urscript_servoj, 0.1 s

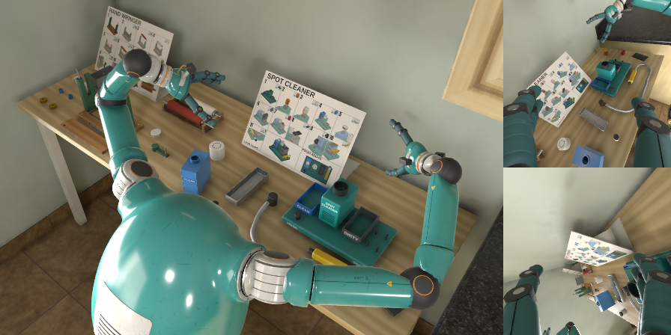R joints 77 80 -27 85 -57 59 -34, 631 -254 310, 50 76 -43, -28 -33 -90, 126, tips 0 -75 145, 12 75 146, -12 74 146. L joints 91 85 10 129 -67 92 -74, 349 180 442, 60 -56 -57, -79 -53 -32, 126, tips 0 75 145, 12 -74 147, -12 -74 147. Torso joints 413. Base. Camera -437 -585 1219, 56 45 -69, 63 -78 0
servoj([1.3429, 1.3945, -0.4677, 1.4865, -0.9956, 1.0284, -0.5943]) # right
rq_move(0) # right
set_thumb([0.000, -0.075, 0.145]) # right
set_index([0.012, 0.075, 0.146]) # right
set_middle([-0.012, 0.074, 0.146]) # right
servoj([1.5891, 1.4766, 0.1660, 2.2526, -1.1659, 1.6120, -1.2925]) # left
rq_move(0) # left
set_thumb([0.000, 0.075, 0.145]) # left
set_index([0.012, -0.074, 0.147]) # left
set_middle([-0.012, -0.074, 0.147]) # left
set_torso([0.413])
set_base([0.000, 0.000, 0.0000])

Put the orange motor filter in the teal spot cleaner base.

servoj([1.4468, 1.4003, -0.5486, 1.4323, -1.1844, 1.1479, -0.7711]) # right
set_thumb([0.000, -0.075, 0.146]) # right
set_index([0.012, 0.074, 0.146]) # right
set_middle([-0.012, 0.075, 0.146]) # right
